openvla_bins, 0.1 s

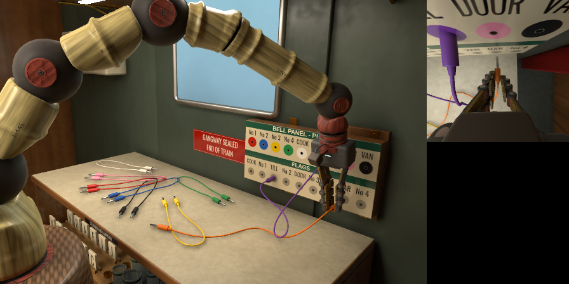R 310 158 855, 15 91 39, 72 18 -68, 14. Base. Camera 486, 1 -97 -25

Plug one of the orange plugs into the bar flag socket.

128 127 129 126 128 130 0 128 128 128
